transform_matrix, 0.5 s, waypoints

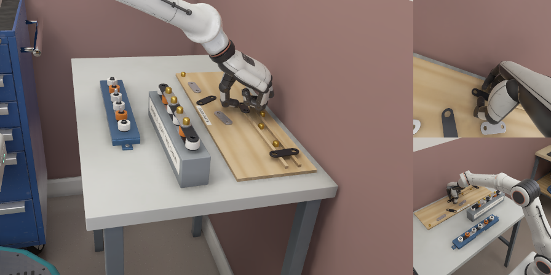R 815 55 862, 5 17 -98, 98 -19 2, 12, tips 24 43 154, 25 91 156, 9 62 105, -14 57 94, -31 55 85. Base. Camera 373 -928 1392, 28 81 -51, 96 -28 8
matrix: 0.188 0.981 0.050 0.815 0.966 -0.194 0.171 0.055 0.178 0.017 -0.984 0.862; gripper: 0.012; thumb: 0.024 0.043 0.154; index: 0.025 0.091 0.156; middle: 0.009 0.062 0.105; ring: -0.014 0.057 0.094; little: -0.031 0.055 0.085
base: 0.000 0.000 0.000

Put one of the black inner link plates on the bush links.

matrix: 0.195 0.980 0.045 0.815 0.963 -0.200 0.181 0.055 0.187 0.008 -0.982 0.862; gripper: 0.004; thumb: 0.024 0.048 0.154; index: 0.025 0.083 0.157; ring: -0.014 0.057 0.093; little: -0.030 0.056 0.085
